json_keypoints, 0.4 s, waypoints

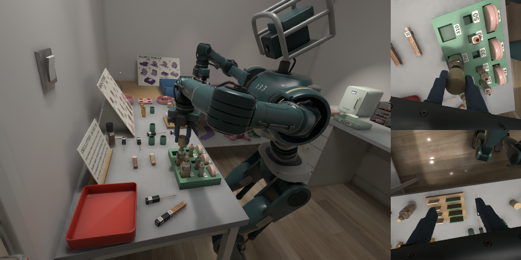R 310 -330 1031, 0 0 -100, -34 94 0, 68. L 390 104 941, 0 -1 -100, -96 26 0, 30. Base. Camera 404 765 1305, -8 -90 -43, -99 4 11
{"right": {"points": [310.0, -330.3, 1150.8, 324.4, -371.4, 1030.7, 294.9, -289.0, 1030.8]}, "left": {"points": [390.0, 105.2, 1060.7, 365.4, 110.9, 940.8, 413.7, 97.8, 940.7]}, "base": [0.0, 0.0, 0.000]}

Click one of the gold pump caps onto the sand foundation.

{"right": {"points": [310.1, -330.3, 1150.7, 324.5, -371.4, 1030.6, 295.0, -289.0, 1030.7]}, "left": {"points": [390.3, 105.0, 1051.2, 369.7, 109.7, 931.3, 410.0, 98.7, 931.2]}}
